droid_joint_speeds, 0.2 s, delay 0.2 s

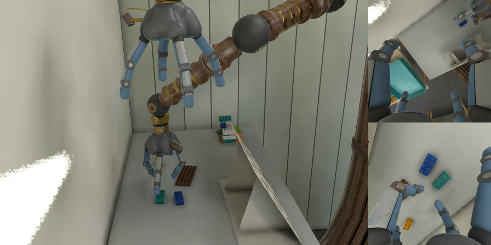R joints -30 83 127 78 90 53 154, 720 -275 85, -1 -1 -100, 91 -41 -1, 45, tips 0 -33 179, 146 0 158, 0 32 178, -146 0 158. L joints 32 98 -83 82 97 -98 141, 773 154 551, 0 0 -100, 0 -100 0, 195, tips 0 110 179, 110 0 179, 0 -110 179, -110 0 179. Torso joints 485. Camera 964 912 769, -25 -90 -37, -96 28 -5

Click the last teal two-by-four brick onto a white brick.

[0.02, -0.05, 0.00, -0.13, -0.03, 0.01, 0.05, 0.77, 0.000, 0.000, 0.000, 0.000, 0.000, 0.000, 0.000, 0.000, 0.000, 0.000, 0.000, 0.000, 0.00, 0.00, 0.00, 0.01, 0.00, 0.00, 0.00, 0.00, 0.000, 0.000, 0.000, 0.000, 0.000, 0.000, 0.000, 0.000, 0.000, 0.000, 0.000, 0.000, 0.000]
